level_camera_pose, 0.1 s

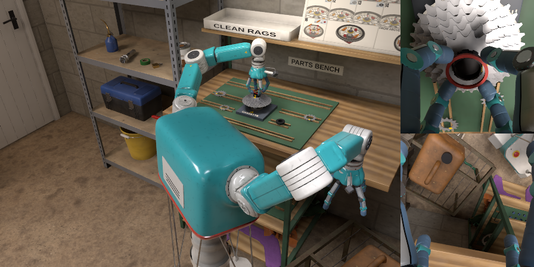R 377 822 850, 0 100 0, -44 0 90, 126, tips 0 -73 123, 72 0 123, 0 72 123, -72 0 123. L 211 840 1616, -1 100 0, 15 0 -99, 39, tips 0 26 123, 26 0 123, 0 -26 123, -26 0 123. Base. Camera 1824, -4 55 83, 100 7 0
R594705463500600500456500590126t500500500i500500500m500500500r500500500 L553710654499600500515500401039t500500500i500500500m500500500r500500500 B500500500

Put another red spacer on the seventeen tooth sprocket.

L552711654499600500515500401023t500499499i498500500m500503499r502500499
